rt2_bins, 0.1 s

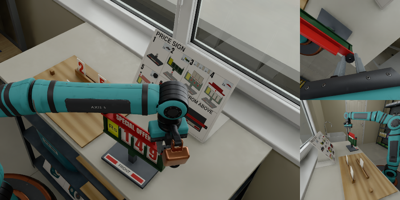R 481 -524 1076, 0 0 -100, 79 -61 0, 26. Camera -49 -855 1954, 54 42 -73, 66 -75 6

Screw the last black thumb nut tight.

0 128 128 128 128 128 91 255
